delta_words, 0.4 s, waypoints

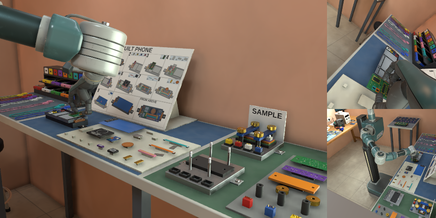R -273 281 1010, 1 100 -1, -74 2 67, 19, tips 17 23 107, 17 69 108, 6 45 63, -10 42 56, -22 42 51. Base. Camera 332, 0 25 97, 100 -1 0

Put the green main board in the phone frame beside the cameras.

R left 75 up 4 away 81 tipaway 2 tipleft 4 close 15t500507498i501493498m500500500r500500500l500500500 B500500500
